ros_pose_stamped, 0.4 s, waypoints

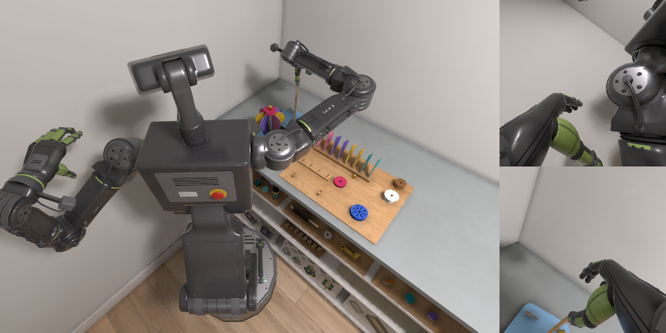R 565 -372 233, 14 -11 -98, 73 -66 18, 64, tips 15 7 125, 24 86 125, 6 86 125, -9 40 66, -21 39 60. L 9 343 373, 69 14 -71, -73 17 -66, 96, tips 15 12 123, 21 -106 124, 4 -106 125, -13 -107 122, -28 -104 102. Base. Camera -441 -162 879, 61 3 -79, 0 -100 -4
right_pose: {position: {x: 0.5647, y: -0.3723, z: 0.2325}, orientation: {x: 0.911, y: 0.403, z: 0.044, w: 0.078}}
right_gripper: {position: 0.0640}
right_thumb: {thumb_x: 0.0150, thumb_y: 0.0071, thumb_z: 0.1249}
right_index: {index_x: 0.0237, index_y: 0.0861, index_z: 0.1252}
right_middle: {middle_x: 0.0060, middle_y: 0.0863, middle_z: 0.1252}
right_ring: {ring_x: -0.0095, ring_y: 0.0402, ring_z: 0.0660}
right_little: {little_x: -0.0214, little_y: 0.0394, little_z: 0.0595}
left_pose: {position: {x: 0.0089, y: 0.3434, z: 0.3734}, orientation: {x: -0.615, y: 0.692, z: -0.189, w: 0.328}}
left_gripper: {position: 0.0960}
left_thumb: {thumb_x: 0.0150, thumb_y: 0.0120, thumb_z: 0.1231}
left_index: {index_x: 0.0211, index_y: -0.1057, index_z: 0.1242}
left_middle: {middle_x: 0.0040, middle_y: -0.1062, middle_z: 0.1253}
left_ring: {ring_x: -0.0125, ring_y: -0.1069, ring_z: 0.1215}
left_little: {little_x: -0.0281, little_y: -0.1044, little_z: 0.1022}
base: {forward: 0.0000, left: 0.0000, turn_left: 0.000}

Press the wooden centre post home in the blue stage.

right_pose: {position: {x: 0.5570, y: -0.3730, z: 0.2311}, orientation: {x: 0.911, y: 0.403, z: 0.044, w: 0.081}}
right_gripper: {position: 0.0651}
right_thumb: {thumb_x: 0.0149, thumb_y: 0.0061, thumb_z: 0.1251}
right_index: {index_x: 0.0237, index_y: 0.0863, index_z: 0.1252}
right_middle: {middle_x: 0.0060, middle_y: 0.0864, middle_z: 0.1252}
right_little: {little_x: -0.0212, little_y: 0.0392, little_z: 0.0591}
left_pose: {position: {x: 0.0092, y: 0.3430, z: 0.3735}, orientation: {x: -0.615, y: 0.692, z: -0.188, w: 0.328}}
base: {forward: -0.0001, left: -0.0001, turn_left: 0.000}
